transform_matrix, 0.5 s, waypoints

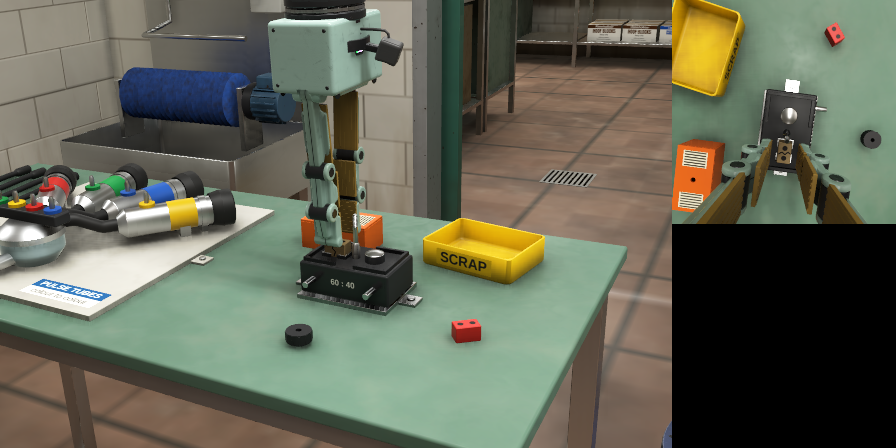R 745 -581 92, -1 1 -100, 100 -1 -1, 34. Camera 1541 -139 424, -82 -46 -35, -47 88 -4
matrix: 0.013 1.000 -0.010 0.745 1.000 -0.013 0.011 -0.581 0.011 -0.010 -1.000 0.092; gripper: 0.034

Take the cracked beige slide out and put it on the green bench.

matrix: 0.013 1.000 -0.001 0.745 1.000 -0.013 0.003 -0.582 0.003 -0.001 -1.000 0.077
